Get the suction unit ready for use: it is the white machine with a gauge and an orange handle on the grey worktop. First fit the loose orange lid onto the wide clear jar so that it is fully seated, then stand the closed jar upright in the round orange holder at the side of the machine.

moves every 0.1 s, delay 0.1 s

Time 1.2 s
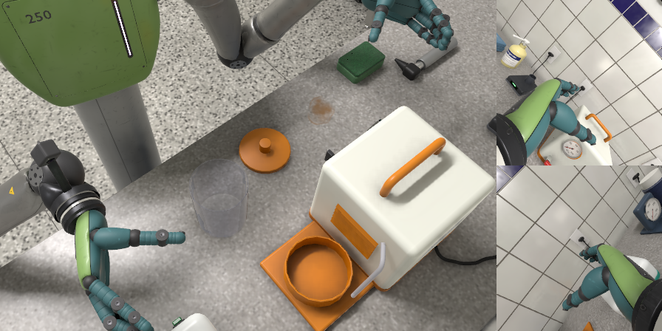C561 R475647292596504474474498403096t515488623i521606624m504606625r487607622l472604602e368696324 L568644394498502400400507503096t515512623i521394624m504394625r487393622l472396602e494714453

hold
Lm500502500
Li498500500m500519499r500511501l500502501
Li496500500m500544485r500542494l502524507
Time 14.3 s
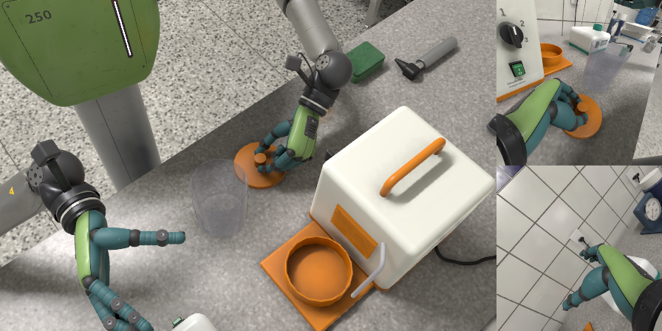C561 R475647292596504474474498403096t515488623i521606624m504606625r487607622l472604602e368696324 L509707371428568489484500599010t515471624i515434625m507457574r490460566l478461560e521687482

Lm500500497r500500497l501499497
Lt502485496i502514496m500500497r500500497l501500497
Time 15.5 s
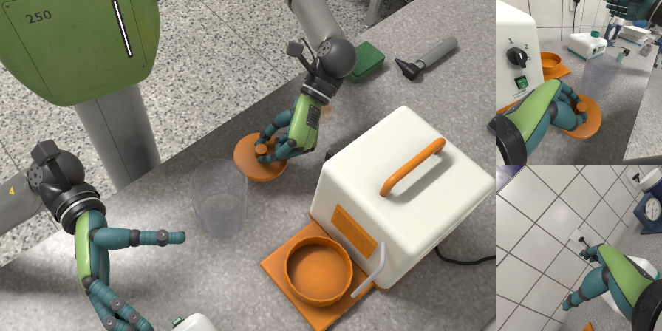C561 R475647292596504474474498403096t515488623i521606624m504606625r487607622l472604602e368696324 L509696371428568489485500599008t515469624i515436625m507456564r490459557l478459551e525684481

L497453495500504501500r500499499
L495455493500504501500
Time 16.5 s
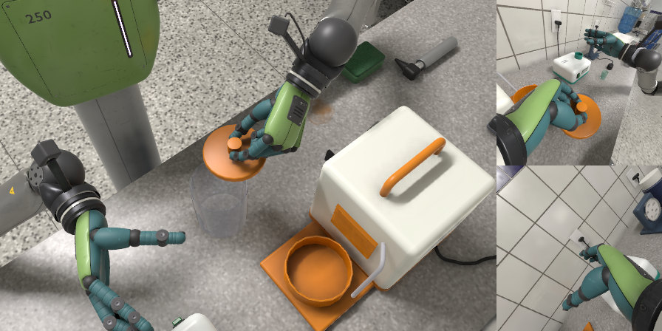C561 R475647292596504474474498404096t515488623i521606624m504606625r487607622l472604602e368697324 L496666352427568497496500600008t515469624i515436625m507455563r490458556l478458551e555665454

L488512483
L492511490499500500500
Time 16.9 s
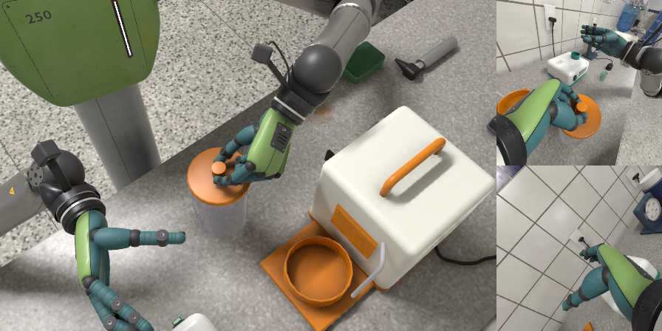C561 R475647292596504474474498404096t515488623i521606624m504606625r487607622l472604602e368696324 L491671344427568498498500600008t515469624i515436625m507455563r490458556l478458551e554672443

hold
hold
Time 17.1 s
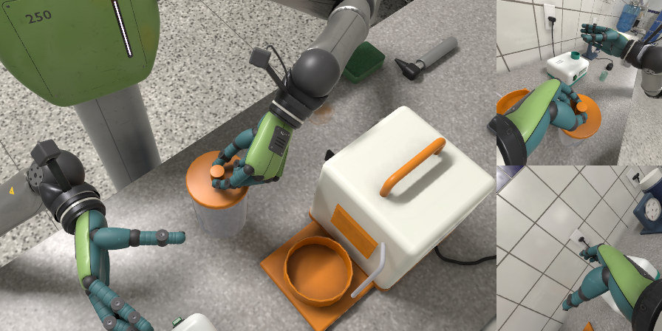C561 R475647292596504474474498403096t515488623i521606624m504606625r487607622l472604602e368696324 L490672344427568498497500600008t515469624i515436625m507455563r490458556l478458551e554673443

hold
L501501499
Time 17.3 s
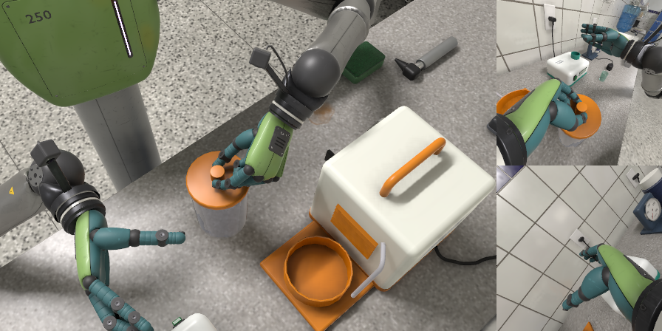C561 R475647292596504474474498403096t515488623i521606624m504606625r487607622l472604602e368696324 L490672344427568498497500600008t515469624i515436625m507455563r490458556l478458551e554673443

L501503498
L500505498
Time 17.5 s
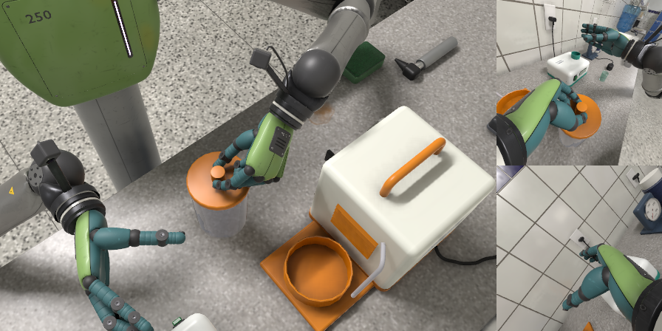C561 R475647292596504474474498403096t515488623i521606624m504606625r487607622l472604602e368696324 L491672343427568498497500600008t515469624i515436625m507455563r490458556l478458551e554673443

L500506499
L500506500
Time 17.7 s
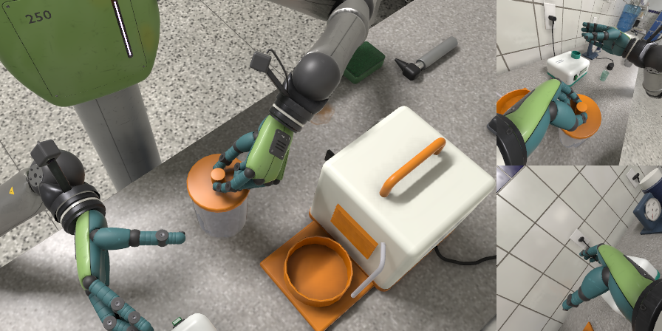C561 R475647292596504474474498403096t515488623i521606624m504606625r487607622l472604602e368696324 L490673343427568498497500600008t515469624i515436625m507455563r490458556l478458551e553673443

L500505500
L500505500
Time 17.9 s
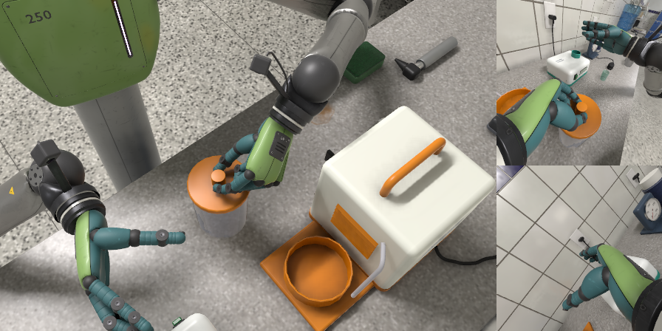C561 R475647292596504474474498403096t515488623i521606624m504606625r487607622l472604602e368696324 L491674343427568498497500600008t515469624i515436625m507455563r490458556l478458551e553674443

L500507500
L500507501
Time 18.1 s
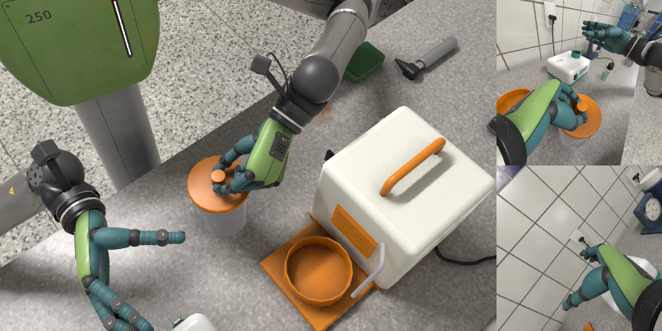C561 R475647292596504474474498403096t515488623i521606624m504606625r487607622l472604602e368696324 L491675343427568497497501600008t516469624i515436625m507455563r490458556l478458551e553674443

L500500500
hold
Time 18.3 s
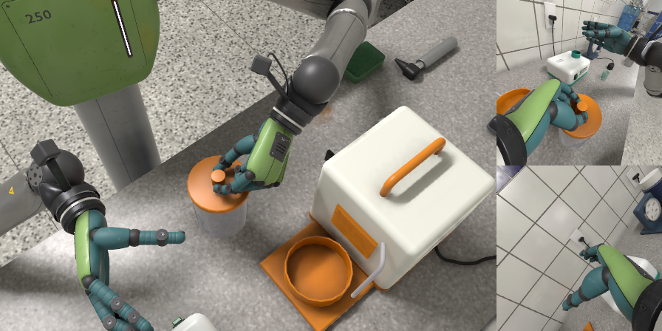C561 R475647292596504474474498403096t515488623i521606624m504606625r487607622l472604602e368696324 L491675343427568497497501600008t516468624i515436625m507455563r490458556l478458551e553674444

hold
hold
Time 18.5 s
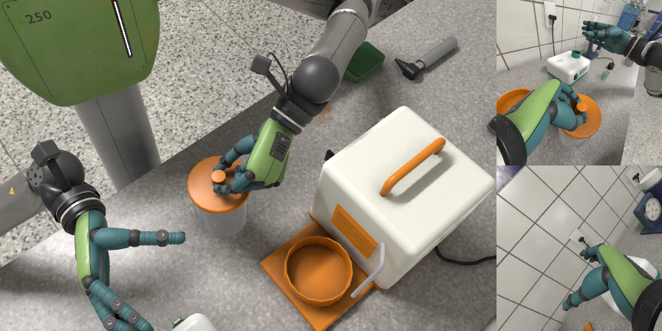C561 R475647292596504474474498403096t515488623i521606624m504606625r487607622l472604602e368696324 L491674343427568498497501600008t516469624i515436625m507455563r490458556l478458551e553674443

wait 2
L500497501
L500493501
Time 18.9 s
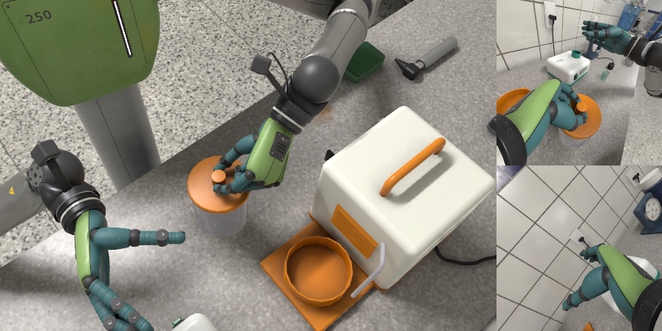C561 R475647292596504474474498403096t515488623i521606624m504606625r487607622l472604602e368696324 L491674343427568498497500600008t515469624i515436625m507455563r490458556l478458551e553674443

L500493500
L500495500
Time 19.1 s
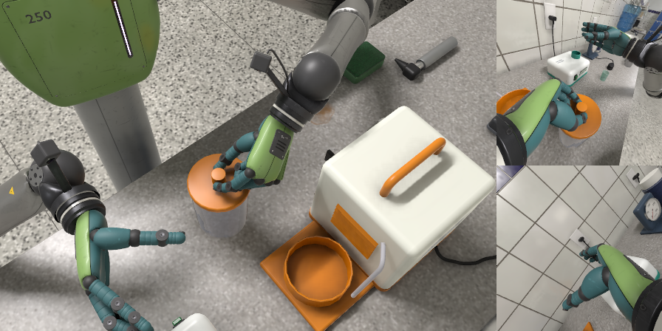C561 R475647292596504474474498403096t515488623i521606624m504606625r487607622l472604602e368696324 L491673343427568498497500600008t515469624i515436625m507455563r490458556l478458551e553673443

hold
hold
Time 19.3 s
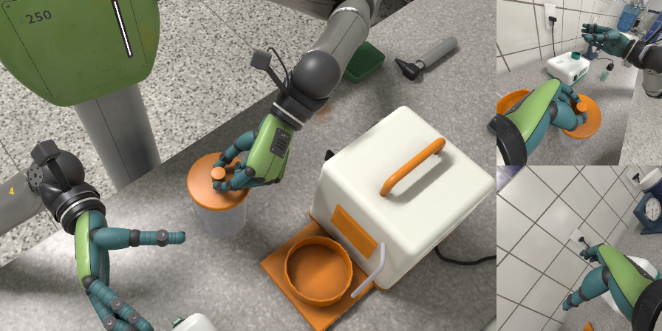C561 R475647292596504474474498403096t515488623i521606624m504606625r487607622l472604602e368696324 L491672343427568498497500600008t515469624i515436625m507455563r490458556l478458551e554673442

hold
L499501500
L499503501
L499505501
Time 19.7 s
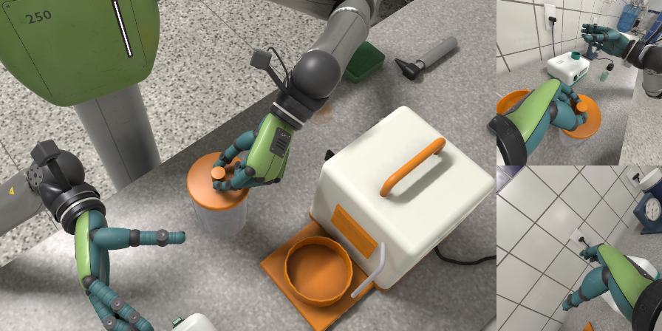C561 R475647292596504474474498403096t515488623i521606624m504606625r487607622l472604602e368696324 L491672343427568498497500600008t515469624i515436625m507455563r490458556l478458551e554673442

L499505500
L500505500
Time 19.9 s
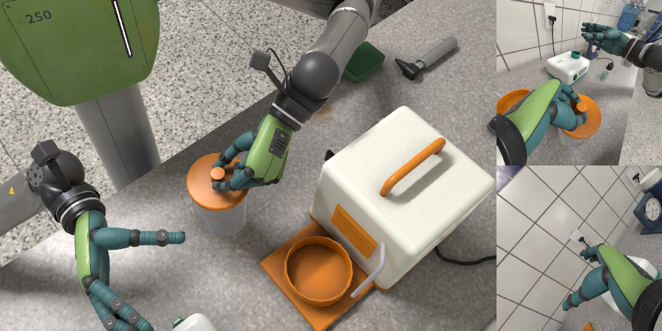C561 R475647292596504474474498403096t515488623i521606624m504606625r487607622l472604602e368696324 L490673343427568498497500600008t515469624i515436625m507455563r490458556l478458551e553673443

L500506500
L500506500
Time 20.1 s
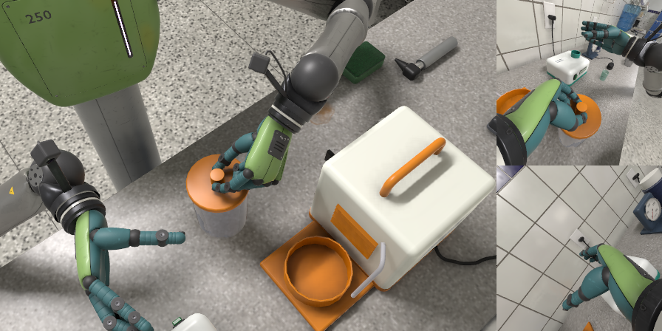C561 R475647292596504474474498403096t515488623i521606624m504606625r487607622l472604602e368696324 L490674343427568498497500600008t515469624i515436625m507455563r490458556l478458551e553674443

L500507500
L500500500500500500500
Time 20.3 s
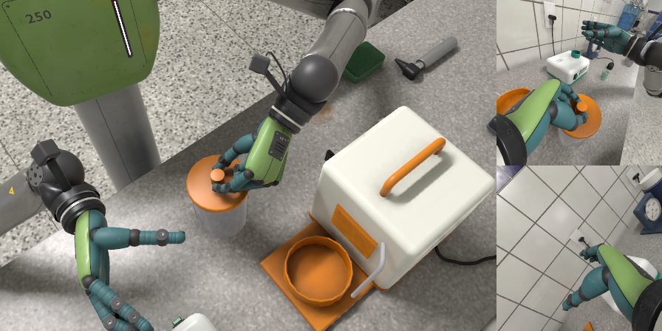C561 R475647292596504474474498403096t515488623i521606624m504606625r487607622l472604602e368696324 L490675343427568497497501600008t516469624i515436625m507455563r490458556l478458551e553674444

hold
hold
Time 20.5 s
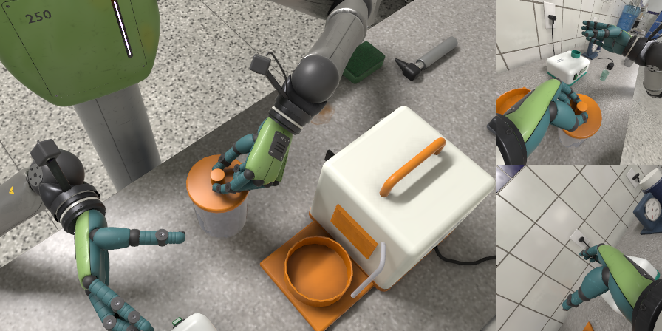C561 R475647292596504474474498403096t515488623i521606624m504606625r487607622l472604602e368696324 L490674343427568497497501600008t516469624i515436625m507455563r490458556l478458551e553674444

hold
L500502500501500500500
hold
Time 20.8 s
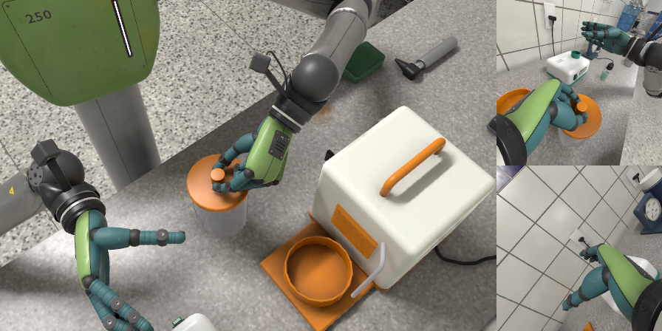C561 R475647292596504474474498403096t515488623i521606624m504606625r487607622l472604602e368696324 L490674343427568497497501600008t516469624i515436625m507455563r490458556l478458551e553674444

L500500500500500500500
hold
hold
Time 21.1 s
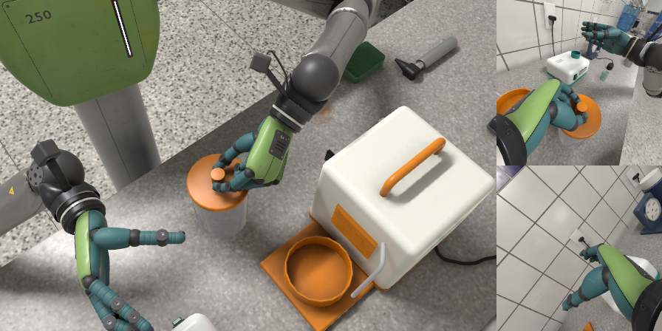C561 R475647292596504474474498403096t515488623i521606624m504606625r487607622l472604602e368696324 L490674343427568497497501600008t516469624i515436625m507455563r490458556l478458551e553674444

Lt500485495r500499499
hold
L500500500
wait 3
Lt500490497i502510497
Lt500498499i501502499
Lt500501500i500499500
Lt500501500i500499500
